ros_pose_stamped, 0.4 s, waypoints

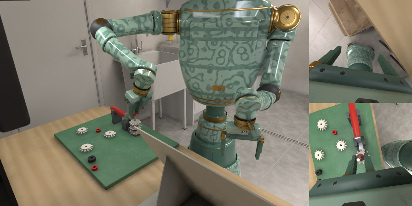R 315 -349 126, -24 -36 -90, -83 56 0, 21. L 403 81 30, 0 0 -100, 0 -100 0, 110. Camera 1134 -51 538, -89 -22 -40, -23 97 -4
right_pose: {position: {x: 0.3154, y: -0.3489, z: 0.1261}, orientation: {x: 0.456, y: -0.862, z: 0.105, w: 0.194}}
right_gripper: {position: 0.0213}
left_pose: {position: {x: 0.4033, y: 0.0812, z: 0.0301}, orientation: {x: -1.000, y: 0.000, z: 0.001, w: 0.000}}
left_gripper: {position: 0.1100}

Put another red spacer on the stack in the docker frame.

right_pose: {position: {x: 0.3151, y: -0.3482, z: 0.0977}, orientation: {x: 0.457, y: -0.863, z: 0.101, w: 0.192}}
right_gripper: {position: 0.0343}
left_pose: {position: {x: 0.4033, y: 0.0811, z: 0.0301}, orientation: {x: -1.000, y: 0.000, z: 0.001, w: 0.000}}
